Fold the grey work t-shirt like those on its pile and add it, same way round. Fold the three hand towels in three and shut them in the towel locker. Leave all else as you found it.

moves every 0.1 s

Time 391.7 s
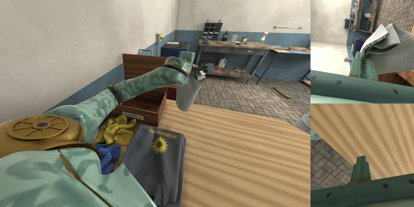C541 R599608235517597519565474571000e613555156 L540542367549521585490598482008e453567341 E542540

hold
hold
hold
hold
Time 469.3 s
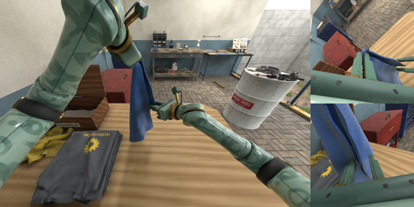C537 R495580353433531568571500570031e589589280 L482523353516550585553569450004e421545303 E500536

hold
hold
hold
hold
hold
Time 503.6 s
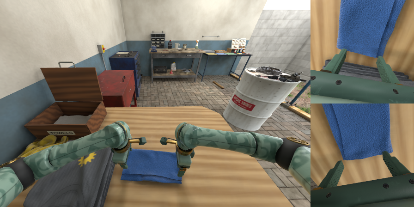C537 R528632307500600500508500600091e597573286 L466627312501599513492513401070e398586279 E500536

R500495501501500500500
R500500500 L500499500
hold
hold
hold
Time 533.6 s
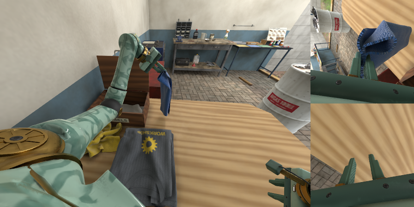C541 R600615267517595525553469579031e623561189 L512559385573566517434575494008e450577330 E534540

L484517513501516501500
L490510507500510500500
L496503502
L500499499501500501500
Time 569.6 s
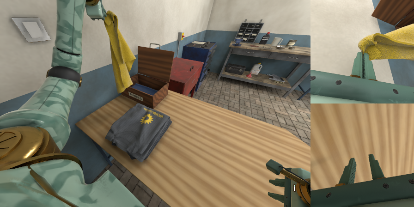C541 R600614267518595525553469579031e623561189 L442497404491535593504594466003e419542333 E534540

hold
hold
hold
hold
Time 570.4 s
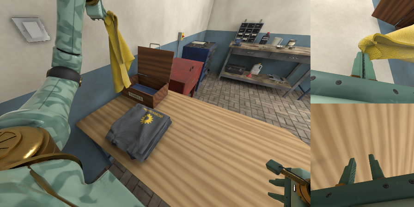C541 R600614267518595525553469579031e623561189 L442497404491535593504594466003e419542333 E534540

hold
hold
hold
hold
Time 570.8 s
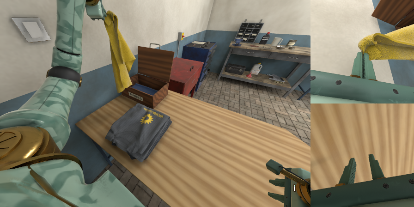C541 R600614267518595525553469579031e623561189 L442497404491535593504594466003e419542333 E534540

hold
hold
hold
hold
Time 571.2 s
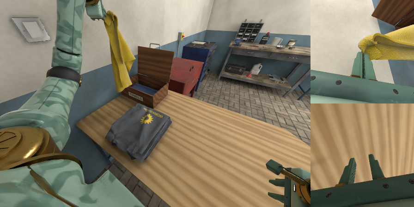C541 R600614267518595525553469579031e623561189 L442497404491535593504594466003e419542333 E534540

hold
hold
hold
hold
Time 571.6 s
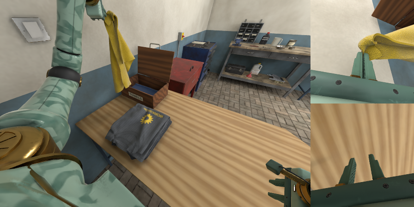C541 R600614267518595525553469579031e623561189 L442497404491535593504594466003e419542333 E534540

hold
hold
hold
hold
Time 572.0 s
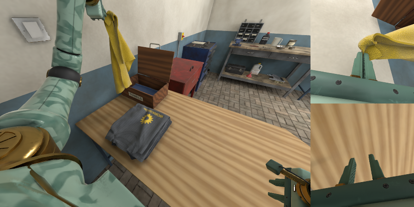C541 R600614267518595525553469579031e623561189 L442497404491535593504594466003e419542333 E534540

hold
hold
hold
hold
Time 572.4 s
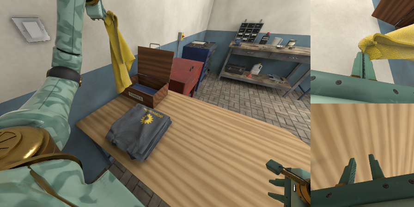C541 R600614267518595525553469579031e623561189 L442497404491535593504594466003e419542333 E534540

hold
hold
hold
hold
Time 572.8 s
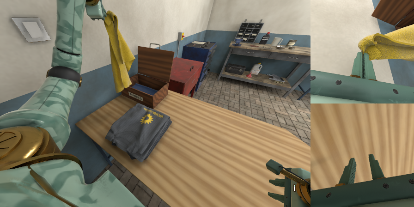C541 R600614267518595525553469579031e623561189 L442497404491535593504594466003e419542333 E534540

hold
R498497501501500503500 L515501496501503497500
R496494503503501506500 L531503492501507494500
R496492504504501508500 L539504490501508493500
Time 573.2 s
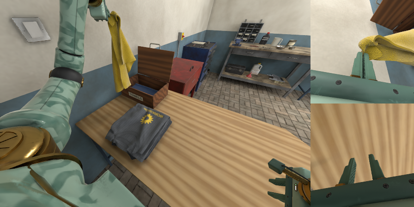C541 R599613268514595527555470578031e623560188 L448498402497534594506594466003e421543334 E534540

R496491505504501508500 L539504489501508492500
R495490506503501507500 L539504488501508492500
R495490507503501507500 L539504487501508492500
R495489507504501508500 L541504485501508492500
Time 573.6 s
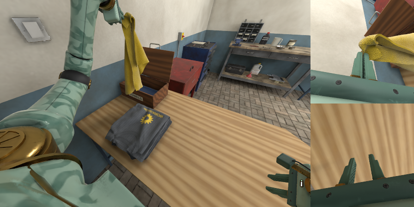C541 R597610271504595532559472576031e623559187 L465500397511532594513593466002e426546335 E534540

R496489507504502508500 L541504484501508492500
R495488509504505511500 L542503482499507493500
R495487510504507514500 L542503481497507493500
R496486512505508516500 L545504480497508493500e527502504
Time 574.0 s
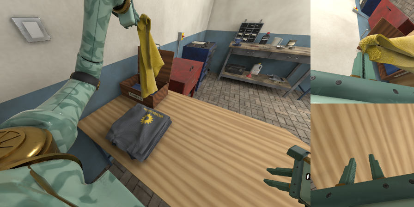C541 R595605275491592537568478570031e623558186 L483502390525532592519591463002e434547337 E534540

R496485513505509516500 L546504479497508494500
R496484514505509516500 L545504477496508494500
R495483514505509516500 L544504476496508493500
R495483514506509516500 L544503476497507493500
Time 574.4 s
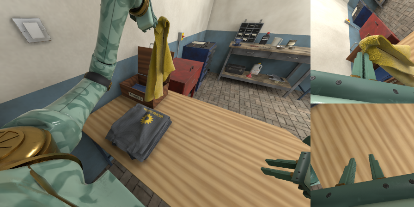C541 R593599281476585546581491558031e623558185 L502504380538534586523587456002e445548338 E534540

R494484514506509515500 L544503474497507494500
R493485514509508512500 L542503473495507495500e529498499
R491485515512508508500 L542504471494506496500e531496498
R491485515513509506500 L542503470494505496500e531494497
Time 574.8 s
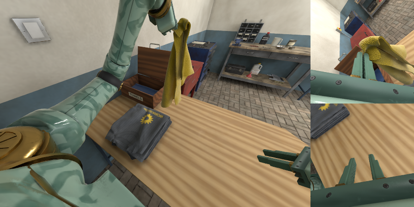C541 R590592287469574560588499547031e623560184 L520506369548536580525582448002e457547338 E534540

R489485515513509506500 L542503469494505496500e529493496
R488486515513509506500 L540503471494505496500e529493494
R487486515514508506500 L538503472495505496500e528494493
R488487514514508506500 L533504475495505497500e524497493
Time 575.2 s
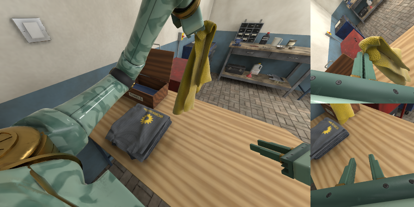C541 R586587294472558577594499535031e622563184 L538507356555540573525576440002e469544336 E534540

R488487514513508506500 L530506477494504497500
R489488514511507504500 L525509480494503498500
R489490513509505503500 L521515483494502500500
R490491513508504502500 L517521486494502501500
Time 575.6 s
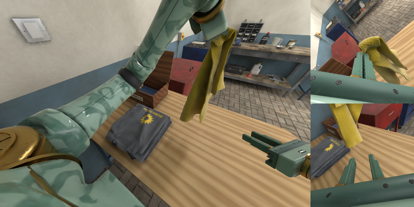C541 R581582301477543587597500525031e620570186 L549512348559545567524570432002e477544333 E534540

R490492513508504502500 L515527487494501502500
R490492512508504502500 L513531488494501502500e507516496
R491493511507504502500 L510531490494501501500e505519496
R494495507 L505520494
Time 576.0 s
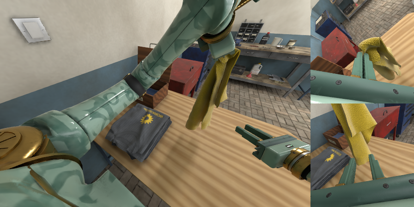C541 R577579306481532593598500519031e616578191 L555524343559552562521564426002e479550331 E534540

R498498502502501500500
hold
hold
hold
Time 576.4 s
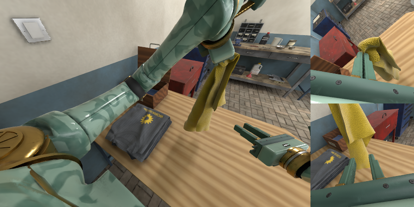C541 R577578307482531594598500519031e616580192 L555526342559552561521563425002e479551331 E534540

hold
E495499
E474496
E442493
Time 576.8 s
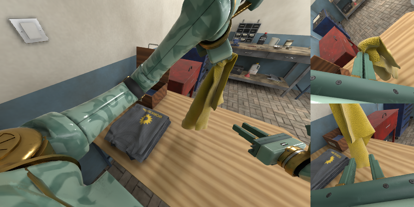C541 R575579309480531593598500521031e616580195 L552526344557552563523563426002e477551331 E532540

E411489
E394488
L500500499499500500500 E396488
E419491
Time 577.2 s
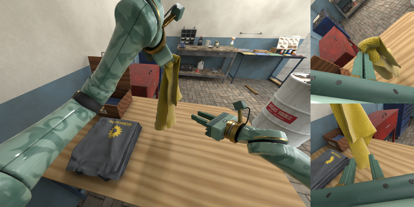C538 R537580332445531578582500558031e620581243 L503527355529553580550563440002e438552314 E510537

hold
hold
hold
hold
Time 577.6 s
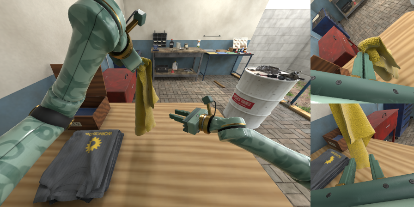C537 R519580337433531568571500570031e615581263 L481528354515553583559563449002e425553303 E500536

hold
hold
hold
hold
